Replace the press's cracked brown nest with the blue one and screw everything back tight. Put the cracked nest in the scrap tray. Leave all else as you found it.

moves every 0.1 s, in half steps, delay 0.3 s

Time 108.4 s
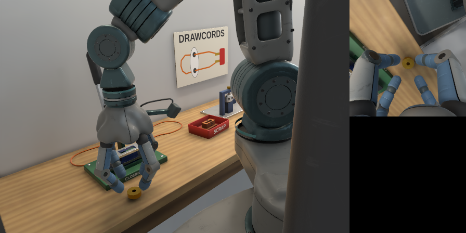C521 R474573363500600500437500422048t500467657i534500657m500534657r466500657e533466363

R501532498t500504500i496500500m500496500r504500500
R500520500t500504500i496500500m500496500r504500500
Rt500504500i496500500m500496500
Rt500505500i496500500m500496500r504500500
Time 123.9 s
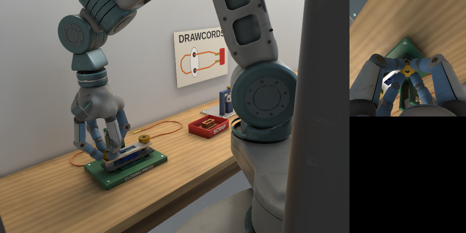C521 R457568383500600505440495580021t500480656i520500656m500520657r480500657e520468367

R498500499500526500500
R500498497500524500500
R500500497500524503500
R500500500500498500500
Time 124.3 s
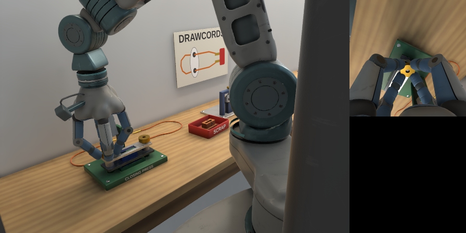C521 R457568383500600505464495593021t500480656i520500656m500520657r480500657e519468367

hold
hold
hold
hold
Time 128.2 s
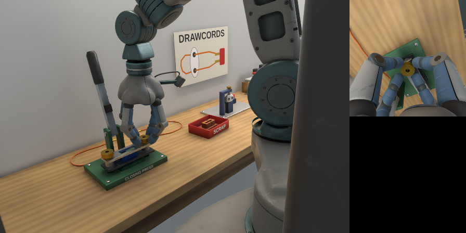C521 R477567400494600502447498415029t500477658i524500657m500525657r475500658e536467370

R500500500500512497500t500508497i490500496m500491496r509500496
R499500502498528496500t500519491i475500486m500476486r525500486
R499500502496548495500t500527484i462500474m500463474r537500474
R499500502496562495500t500528483i459500471m500461471r540500471
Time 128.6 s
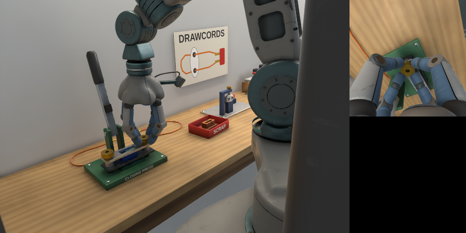C521 R477567400495600502447499415025t500477658i523500658m500521658r479500658e536467370

R500500500498568496500
R500498500498568499500r538500472
R500498500499568504500
R501498498500570507500
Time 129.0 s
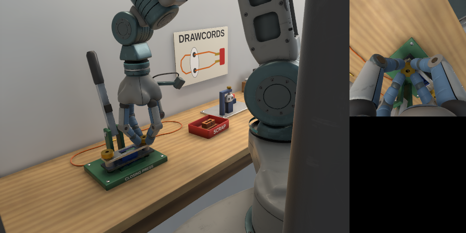C521 R477568400499600500420499440021t500480657i521500657m500520657r481500657e533467370

R501498498498570506500e513500499
R500498500498568503500
R498498499498568503500
R498498499498570503500
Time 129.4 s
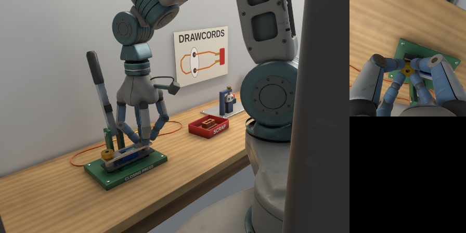C521 R477568400496600501401496485021t500480657i521500657m500520657r480500657e535467370

R498498499496570502500
R498498499496570502500
R498498499496570502500
R498498499496570502500
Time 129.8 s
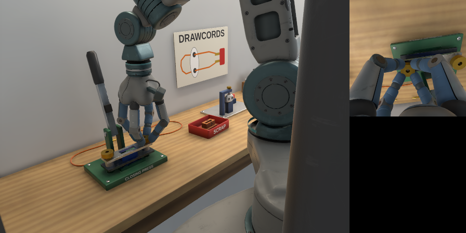C521 R477568400495600502406495533021t500480657i521500657m500520657r481500657e535466369

R498498499496570502500
R498498499498570503500
R498498499498570503500
R498498499496568502500
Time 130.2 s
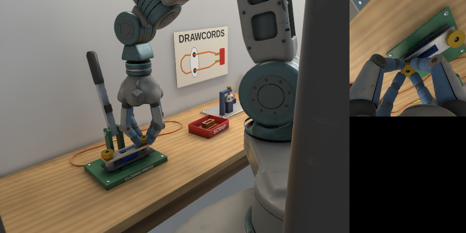C521 R477568400496600502433496574021t500480657i521500657m500520657r481500657e534466369

R498498499496552502500
R498498499498536503500
R498498499500528503500
R498498499499526502500
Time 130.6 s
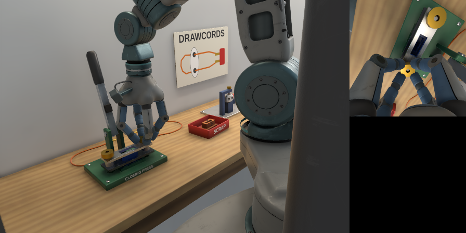C521 R477568400496600501474498596021t500480657i521500658m500520657r481500657e534466369

R498498499499526502500
R497498500499526502500
R498498499499526502500e506502505
R497498500498526503500
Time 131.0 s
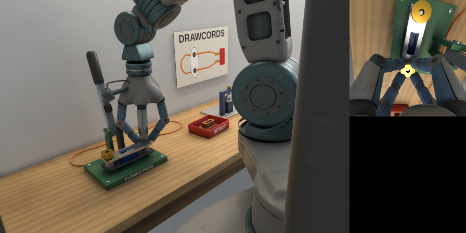C521 R477568400496600502491498600021t500480657i521500658m500520657r481500657e534466368

R498498499498526503500
R497498500499528502500t500526484i459499470m500461471r538499472
R497498500499528502500
R498498499500526503500
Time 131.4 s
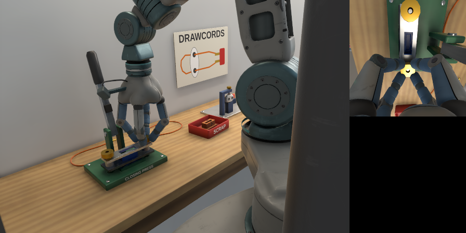C521 R477568400496600501507499600021t500480657i521500658m500520657r481500657e534466369

R500500500500498500500
hold
hold
hold
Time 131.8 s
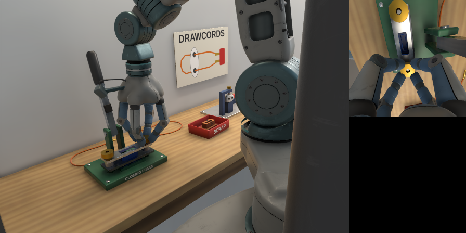C521 R477568400496600502522499598021t500480657i521500658m500520657r481500657e534466369

hold
R500500500501502506500t500522488i464499476m501466477r533499478
R500502500502502511500t500510496i484499492m500484492r515500493
R500500500502502514500t500499500i501500500m500501500r499500500
R500498500501502513500t500497500i503500500m500503500r497500500
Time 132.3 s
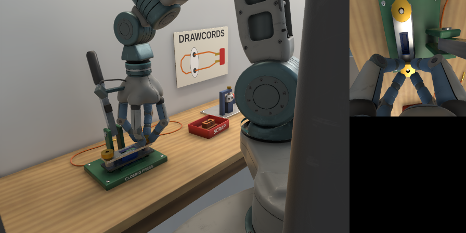C521 R477568400496600501516499599021t500480657i521500658m500520657r481500657e534466369

R500488500t500496500i504500500m500504500r496500500
R501468498500500503500t500486500i514500499m500515500r486500500
R503432492503494500500t500474500i525500499m500526499r471500499
R508402479502482497500t500467500i533500500m500534500r465500500
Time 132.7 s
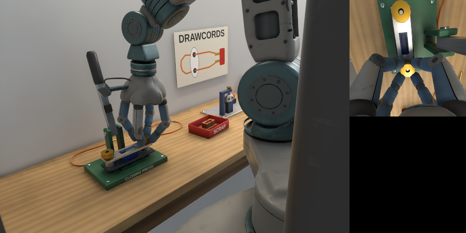C521 R477567400488599502517500599027t500477657i524500658m500523658r477500657e539466367

R519400450504452495500t500477500i525500500m500525500r475500500
R529418420504424491500
R537452398505406486500
R539482392505398486500
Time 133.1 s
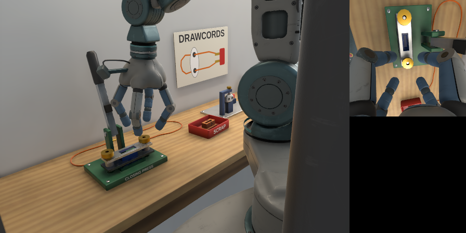C521 R478552397488599503507498600084t500447658i550500658m500550658r449500658e548465361

R540498393502398487500
R537500401499406487500
R527500428500430490500
R516502457499458494500
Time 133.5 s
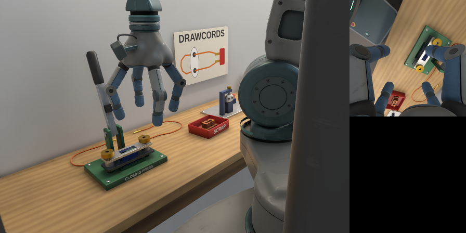C521 R486543377494600502443495582099t500441658i560500658m500559658r441500657e560468360

R510502480498482496500
hold
hold
hold
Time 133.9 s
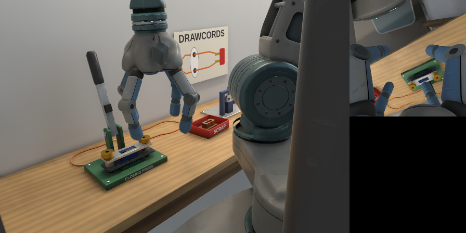C521 R491543364499600501414499551099t500441658i560500658m500559658r441500657e563470364

hold
hold
hold
hold
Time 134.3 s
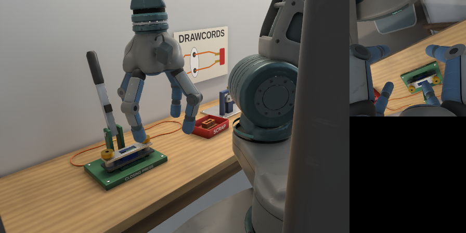C521 R491543363500600500413500550099t500441658i560500658m500559658r441500657e563470364

hold
hold
hold
hold
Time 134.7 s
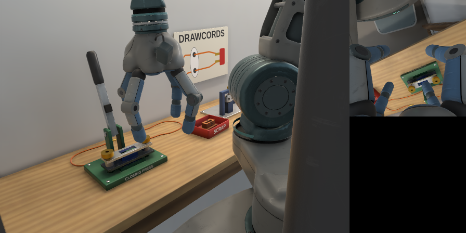C521 R491543363500600500413500550099t500441658i560500658m500559658r441500657e563469363

hold
hold
hold
hold
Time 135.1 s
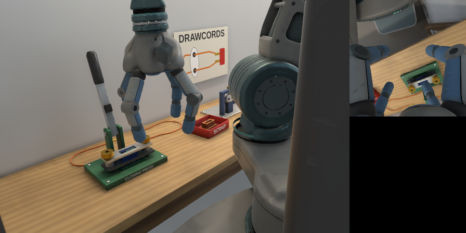C521 R491543363500600500413500550099t500441658i560500658m500559658r441500657e563469363

done
